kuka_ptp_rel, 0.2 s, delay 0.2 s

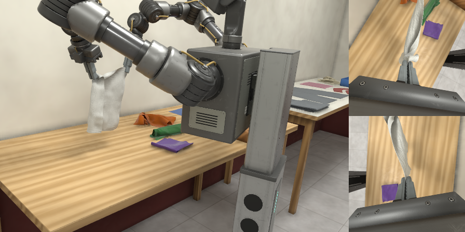R joints 128 22 -109 99 -54 37 -90, 520 -64 1136, 0 38 -93, 100 0 0, 2. L joints 125 34 -105 101 -61 37 79, 520 145 1135, 0 -42 -91, -100 0 0, 2. Torso joints 703. Base. Camera -280 1061 1346, 42 -86 -28, -89 -46 7

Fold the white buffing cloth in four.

R: PTP_REL {A1 0.51, A2 -0.42, A3 0.22, A4 -0.71, A5 -0.32, A6 0.78, A7 -0.01}
R: GRIP(0.3)
L: PTP_REL {A1 -2.93, A2 2.69, A3 1.54, A4 2.07, A5 3.35, A6 -2.03, A7 0.85}
L: GRIP(2.8)
